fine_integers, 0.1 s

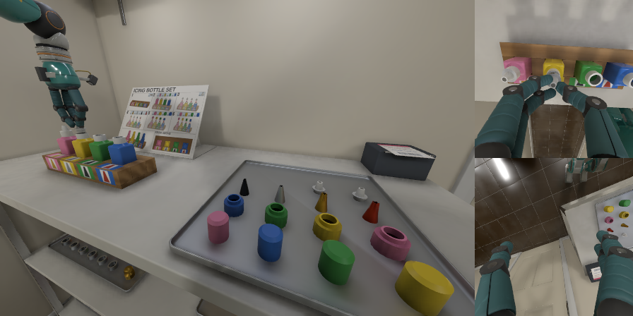R 398 -317 367, 0 0 -100, 0 100 0, 126, tips 0 -75 146, 12 74 147, -12 74 147. L 250 708 150, -1 0 -100, 32 -95 -1, 1, tips 0 11 145, 12 -10 147, -12 -3 145. Base. Head 39 20. Camera 180 59 207, 73 59 -34, 63 -78 0
39810,-31651,36745,14,31366,-45,12610,0,-7491,14558,1152,7366,14673,-1151,7366,14673,25026,70754,14969,-30957,-5019,90,53,0,1110,14543,1151,-963,14673,-1152,-343,14473,0,0,0,6797,3484

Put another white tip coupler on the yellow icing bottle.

39818,-31652,36740,14,31366,-43,12610,0,-7487,14560,1151,7360,14675,-1151,7360,14675,25021,70752,14833,-30960,-5006,90,0,0,644,14378,1152,-165,14360,-1152,-310,14458,-13,11,2,6790,3483
